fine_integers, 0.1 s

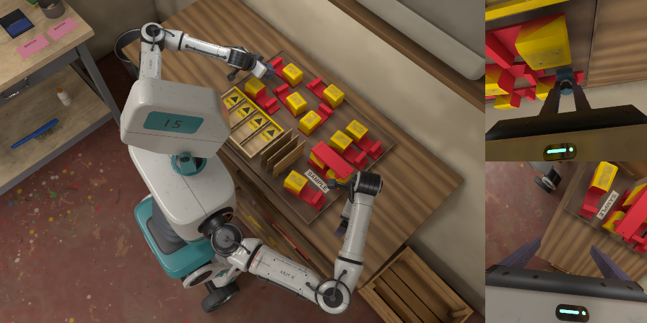R 420 -340 193, 0 0 -100, 87 50 0, 128. L 597 339 86, 64 7 -76, -12 99 0, 28. Base. Camera -70 -528 1458, 23 38 -90, 84 -54 -2
42026,-34036,19337,-15671,-27197,-37,12800,59717,33894,8572,-1426,24375,509,2823,0,0,0

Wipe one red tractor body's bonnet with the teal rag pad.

41989,-34042,19332,-15673,-27203,-38,12800,56910,32485,12472,-42,24410,4,2400,-7,-2,-3
